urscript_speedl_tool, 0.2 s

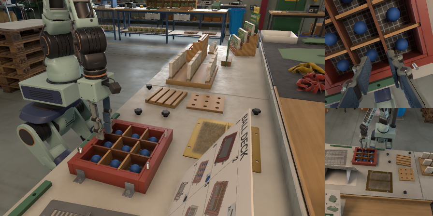R -188 397 610, 1 100 0, -40 0 -92, 32. Base. Camera 500, 0 46 89, 100 0 0

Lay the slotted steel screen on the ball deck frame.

speedl(in_tool([0.096, 0.246, -0.012, -0.01, -0.03, 1.03]), a=5)
rq_move(195)
set_base([0.000, 0.000, 0.00])
